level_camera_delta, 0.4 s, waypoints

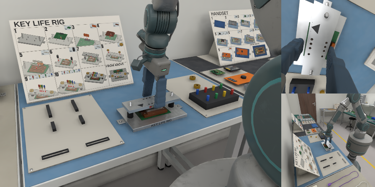R 33 335 656, -8 98 15, -47 -17 87, 62. Base. Camera 396, 1 45 89, 100 -2 0

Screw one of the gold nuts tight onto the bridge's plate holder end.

R542469535499454499473 B500500500
